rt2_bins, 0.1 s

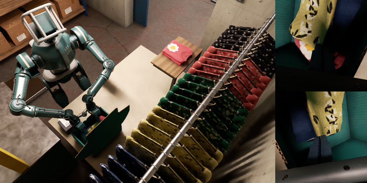R 574 -156 85, 46 17 -87, 87 10 48, 2. L 557 -36 84, 48 -4 -88, -88 -12 -47, 3. Base. Camera 1206 -268 1501, -39 37 -84, 66 75 3

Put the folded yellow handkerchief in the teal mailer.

0 124 126 139 128 128 128 217 123 129 139 128 128 128 219 128 128 128
